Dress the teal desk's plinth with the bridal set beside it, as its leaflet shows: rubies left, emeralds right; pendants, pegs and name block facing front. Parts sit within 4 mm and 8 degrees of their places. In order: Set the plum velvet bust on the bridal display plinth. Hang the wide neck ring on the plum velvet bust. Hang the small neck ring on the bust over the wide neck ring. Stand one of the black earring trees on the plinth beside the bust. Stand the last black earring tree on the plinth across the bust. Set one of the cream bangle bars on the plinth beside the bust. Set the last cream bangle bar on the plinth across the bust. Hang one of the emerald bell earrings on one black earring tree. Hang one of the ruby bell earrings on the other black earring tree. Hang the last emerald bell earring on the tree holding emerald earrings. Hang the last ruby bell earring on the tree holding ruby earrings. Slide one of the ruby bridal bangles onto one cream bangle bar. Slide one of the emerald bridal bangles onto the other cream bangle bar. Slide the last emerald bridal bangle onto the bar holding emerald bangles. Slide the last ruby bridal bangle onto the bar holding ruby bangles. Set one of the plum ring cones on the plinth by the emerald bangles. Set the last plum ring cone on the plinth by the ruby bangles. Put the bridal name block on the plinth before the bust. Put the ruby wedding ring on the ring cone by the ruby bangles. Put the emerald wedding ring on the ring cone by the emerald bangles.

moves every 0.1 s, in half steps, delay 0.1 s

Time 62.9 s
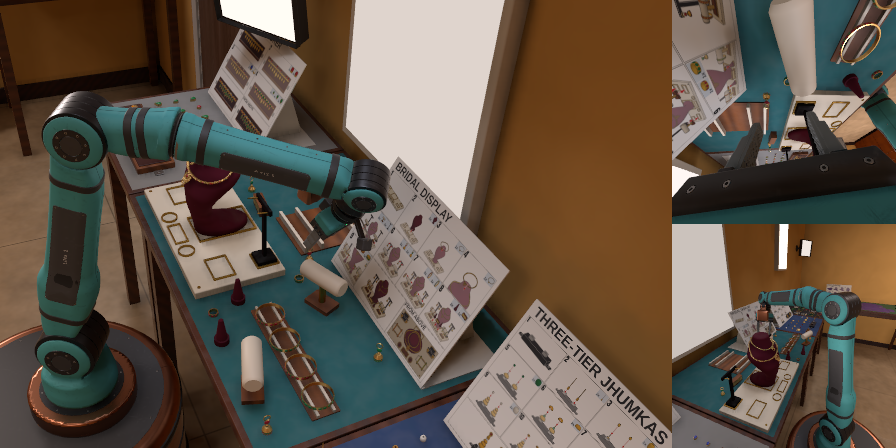C537 R505741558462584537431501427061

R507520432505492509500
R500514467
hold
hold
R499498501
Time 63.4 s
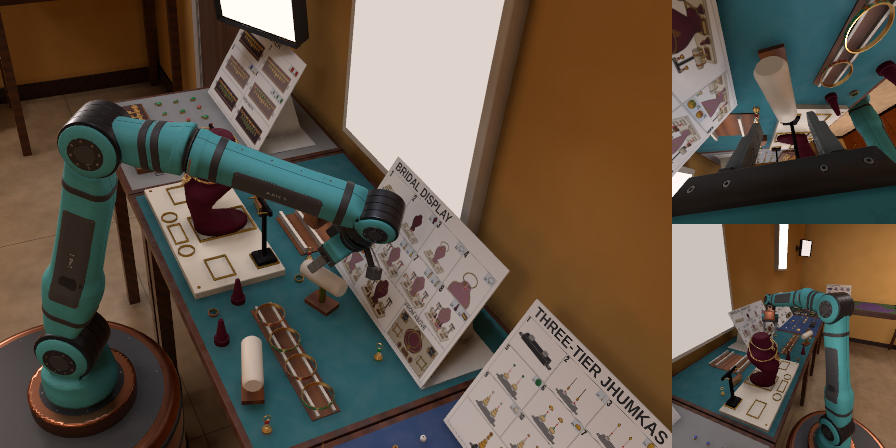C537 R506744549457582538434500425061

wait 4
R497498503
hold
hold
hold
R499514501
R497532500500498500500
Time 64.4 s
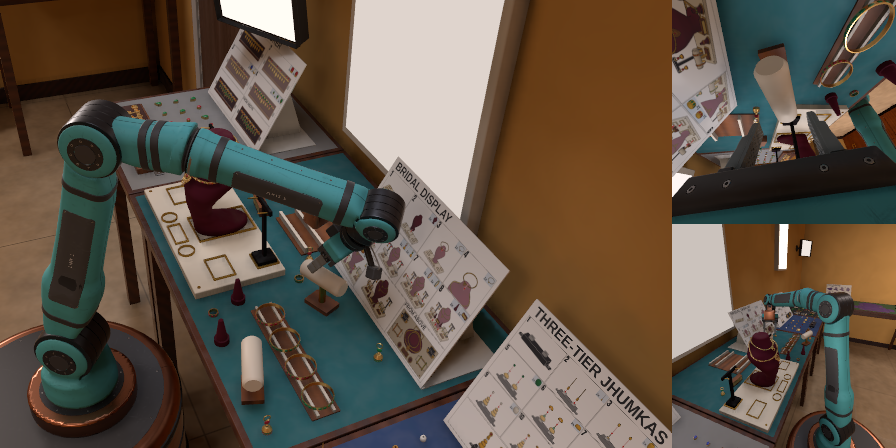C537 R506744549457582538434500425061

R499550499
R499554498
R498546501
R498534501
R498516501
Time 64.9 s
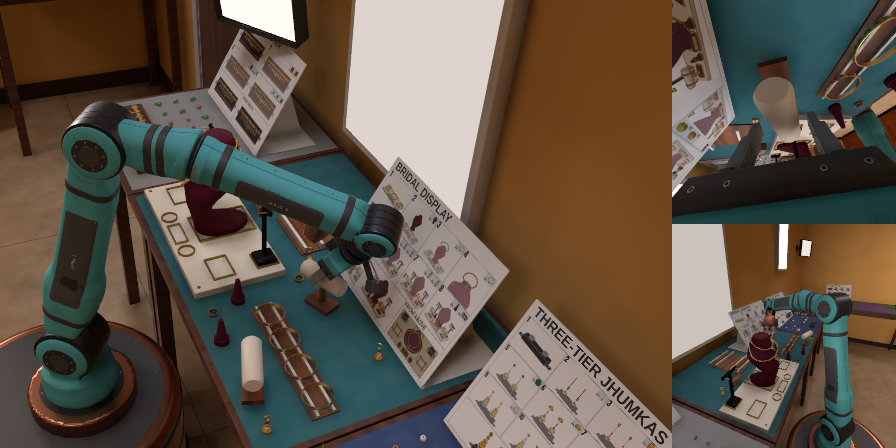C537 R506755549456582538434500425061

hold
hold
R498498501500500500460
R498498501500500500460
R498498501500500500460
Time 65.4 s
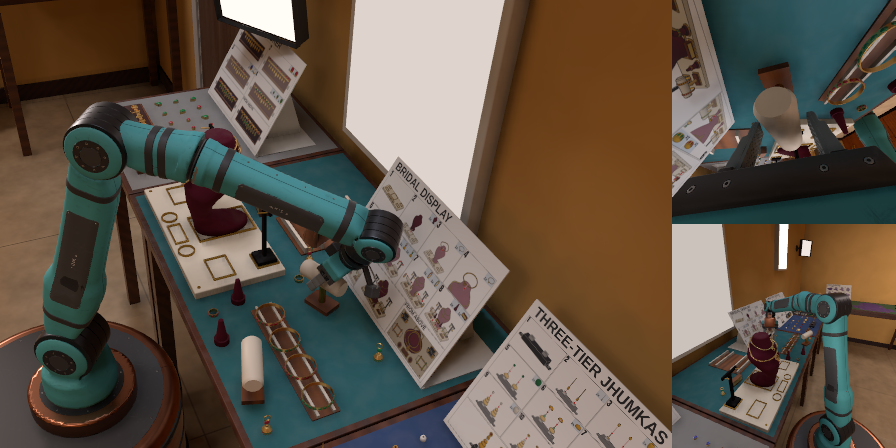C537 R506756549456582538434500425043

R497498503499500498461
hold
hold
R498498501
hold
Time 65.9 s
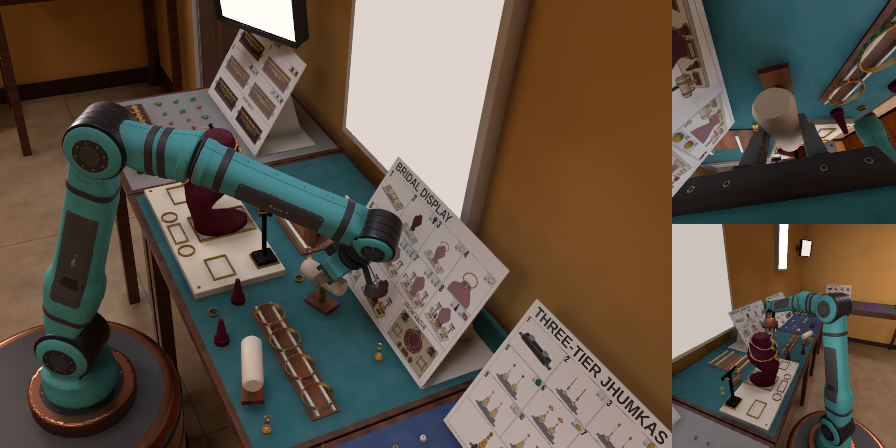C537 R506756549457582537434500425039

hold
R498484501
R494468500
R477450498
R452442497502502499500
R419434499502508499500
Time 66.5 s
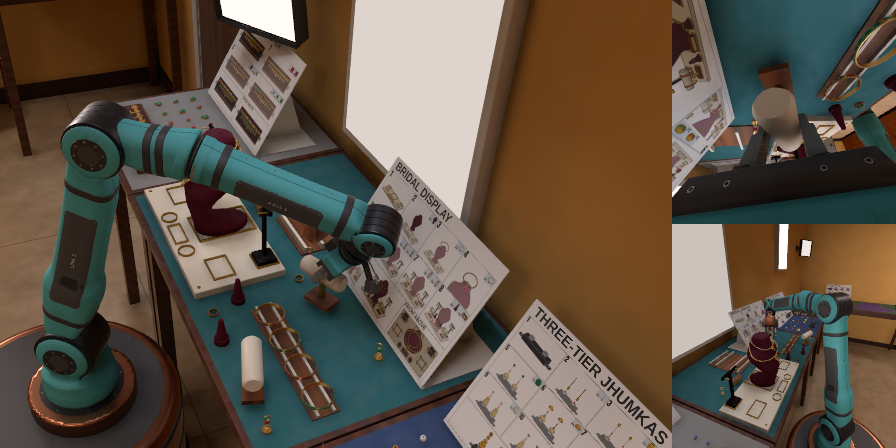C537 R504751548457582537434500425039

R394430503500514500500
R375434513500518500500
R368442523499520501500
R364454537500524500500
R364464548500526500500
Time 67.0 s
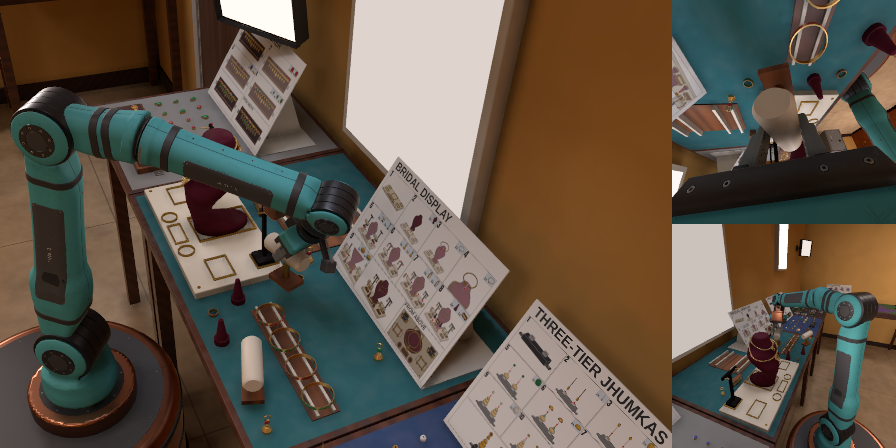C537 R480738551462582542426500433039

R367484562500526500500
R374502571502526501500
R394530574502526501500
R415550568500524500500
R448558550500518500500
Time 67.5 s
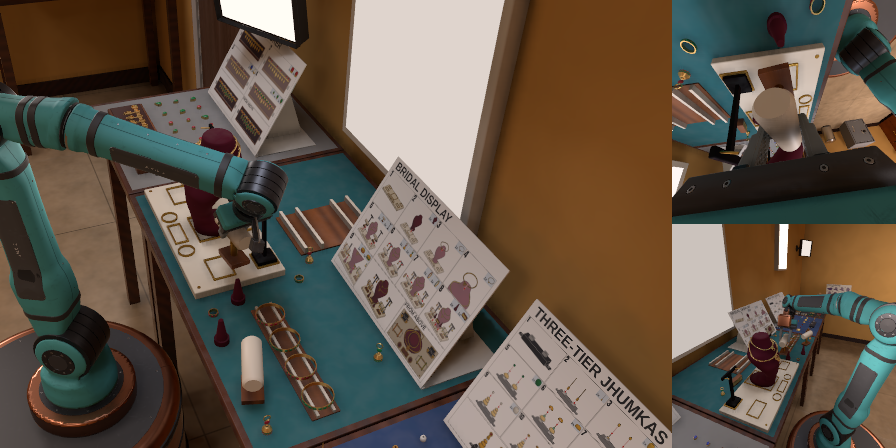C537 R453739565471582549414500449039

R471550532500512500500
R491530513
hold
R500500500500502500500
hold
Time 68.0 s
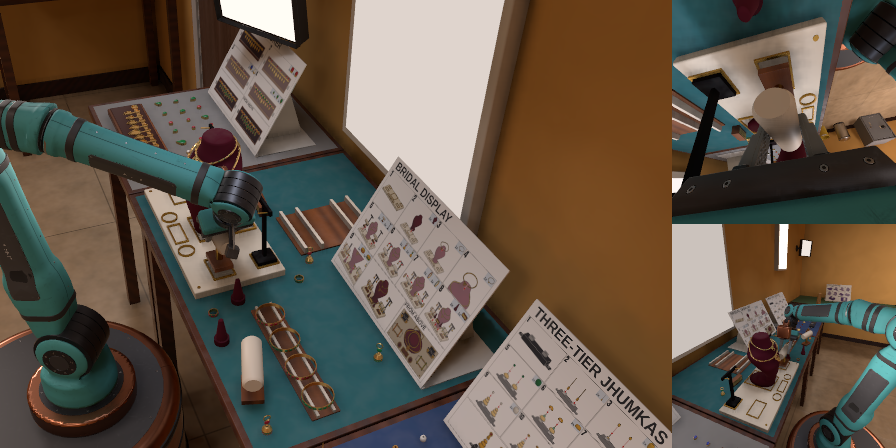C537 R448747570475582551411500455039

hold
R496502498501500498500
R496508498
R496514500
R497514501
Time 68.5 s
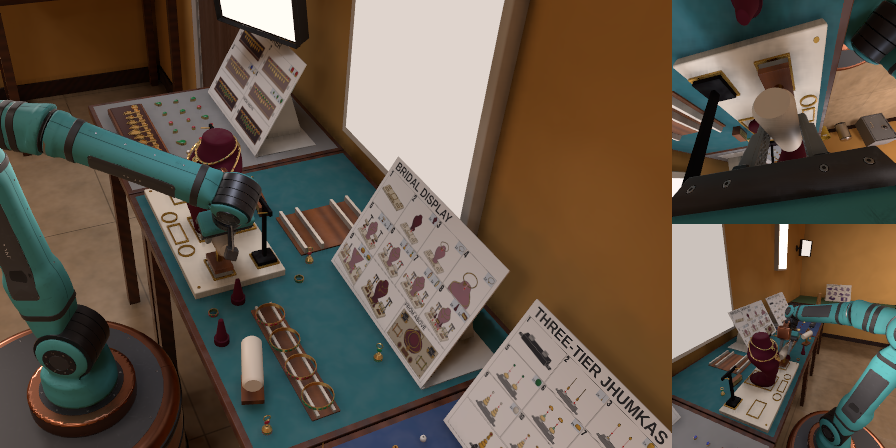C537 R448749570476582551410501456039

R498514499
R498512499501500498500
hold
hold
hold
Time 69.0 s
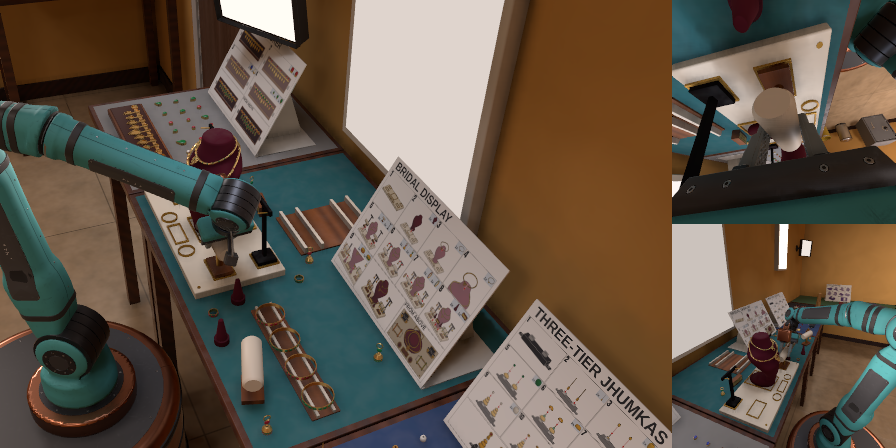C537 R448751570476582552410502456039

R500500500500500500515
hold
hold
R497498501
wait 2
R500482496
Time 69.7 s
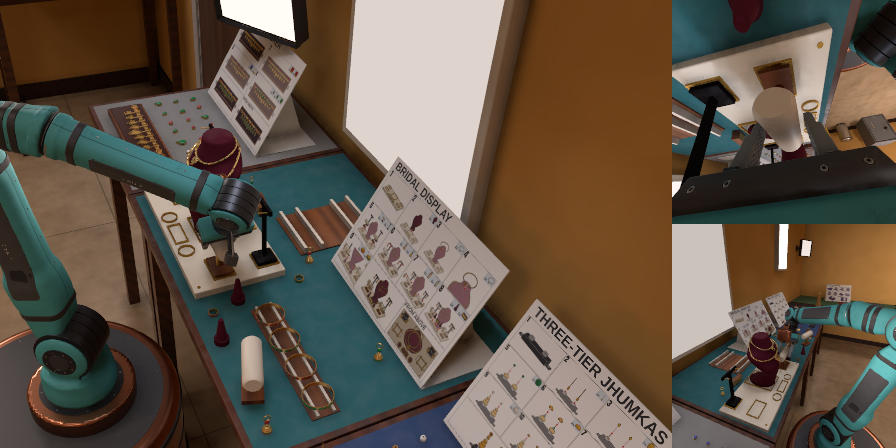C537 R448752570476582552410502456054

R503464488
R507440477498502499500
R514430462495504497500
R522438433487508494500
R532456400479512492500
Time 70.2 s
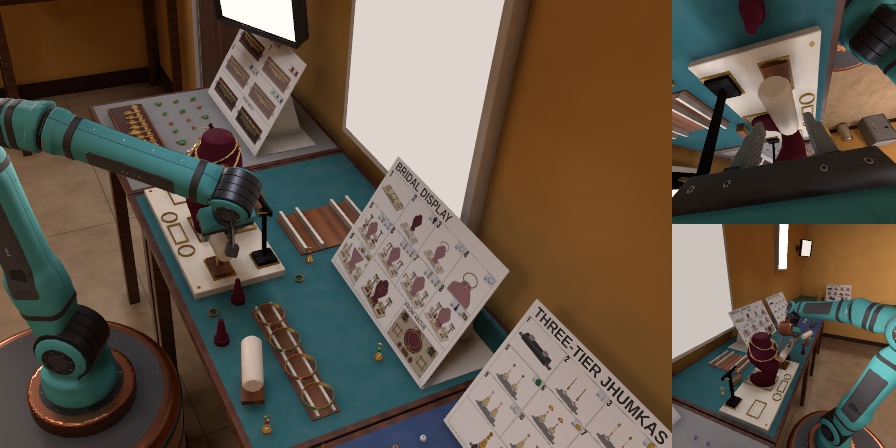C537 R450740564478584550409502458054

R541476373476514491500
R546486356472516490508
R547494349470518490500
R544500346469518490500
R547506345469518491500
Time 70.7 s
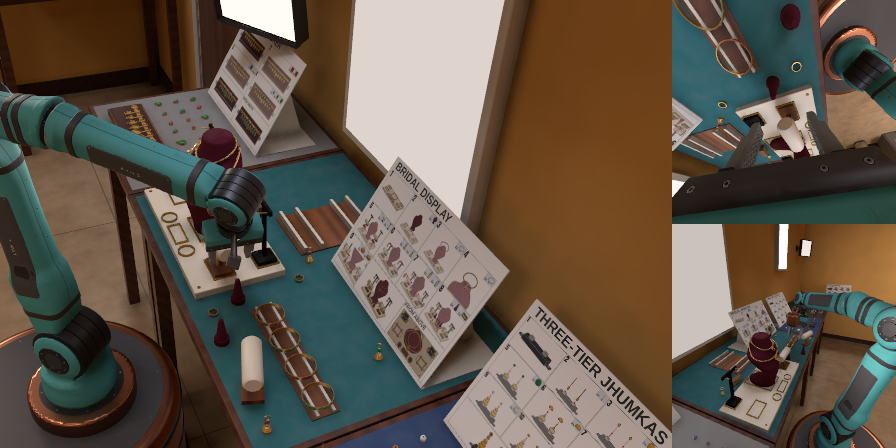C537 R460737534490593534405501469062

R546508345467518491500
R546512345467518492500
R544514348467516493500
R542522356468516495500
R538526367470516496500
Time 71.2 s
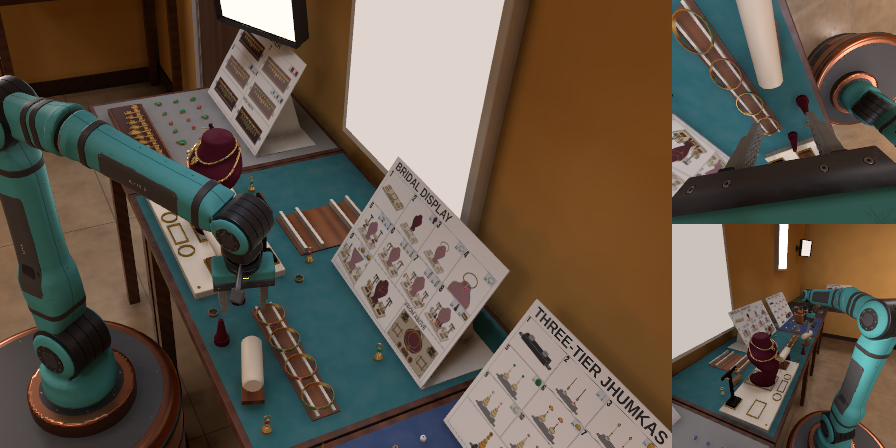C537 R471740500498599513402500482062

R527530397474514497500
R517528432480510497500
R507520467
R501510488
R500502498496500500500
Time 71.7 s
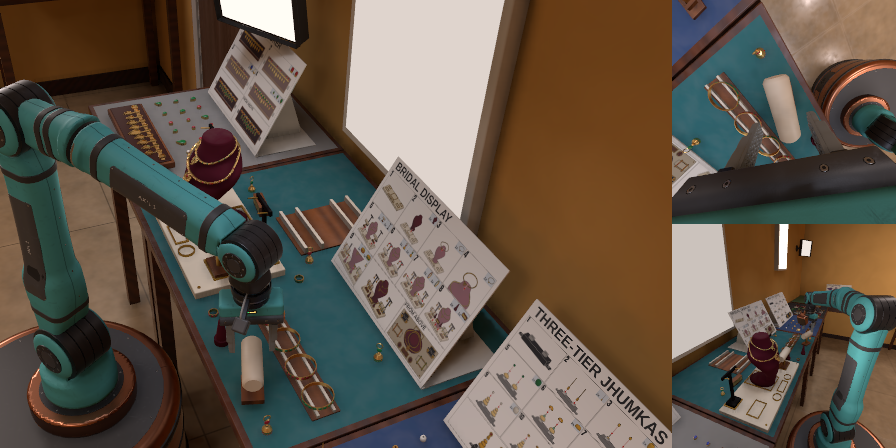C537 R475746485500600501401500489062

hold
hold
R498512502
R498530502
R500546500
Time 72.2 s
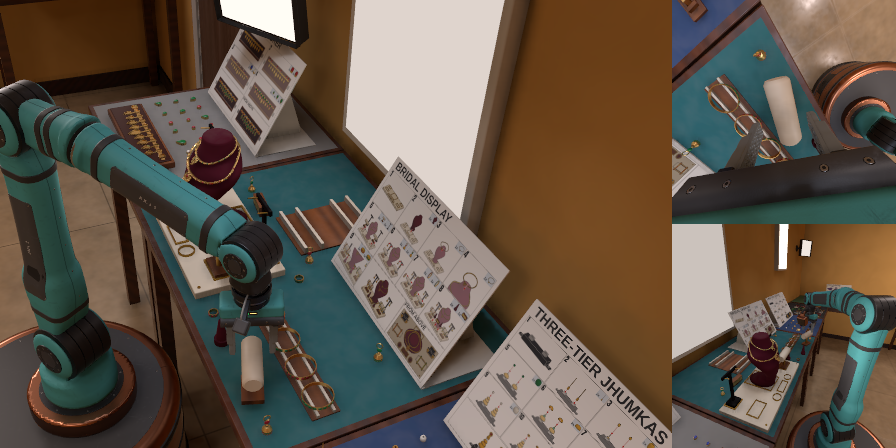C537 R475748485500600500401500489062

R500550500
R498542502
R498530502
R498516502
hold
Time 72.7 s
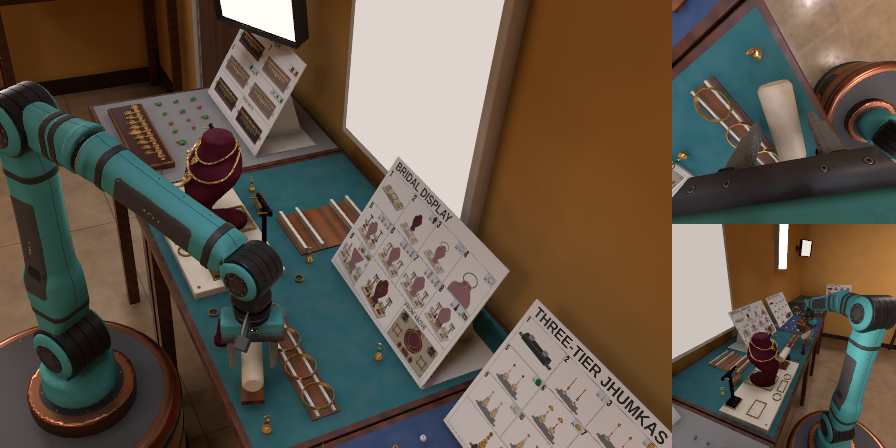C537 R475757485500600500401500489062

hold
R498498502500500500460
R498498502500500500460
R498498502500500500460
R498496502500500500460
